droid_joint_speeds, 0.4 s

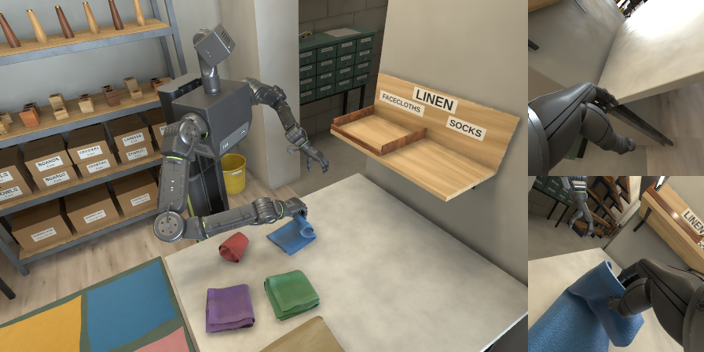R joints 22 49 -43 115 82 -41 -37, 433 -83 98, 13 36 -92, 33 86 39, 8, tips 13 32 102, 18 52 105, 4 52 105, -10 49 102, -23 50 92. L joints -28 65 -14 135 2 -53 64, 359 281 42, 13 1 -99, -99 0 -13, 60, tips 13 -3 105, 18 -76 106, 3 -75 105, -11 -76 102, -23 -77 91. Torso joints 716. Base. Camera 827 -860 907, -45 67 -58, 86 51 -8

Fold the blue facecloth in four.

[-0.19, 0.06, 0.12, -0.07, 0.38, 0.08, -0.46, 1.00, 0.000, 0.000, 0.000, 0.000, 0.000, 0.000, 0.000, -0.003, 0.000, 0.000, 0.000, 0.000, 0.000, 0.000, 0.000, 0.00, 0.00, 0.00, 0.00, 0.00, 0.00, 0.00, 0.26, 0.000, 0.000, 0.000, 0.000, 0.000, 0.000, 0.000, 0.000, 0.000, 0.000, 0.000, 0.000, 0.000, 0.000, 0.000, 0.000, 0.000, 0.000, 0.000]
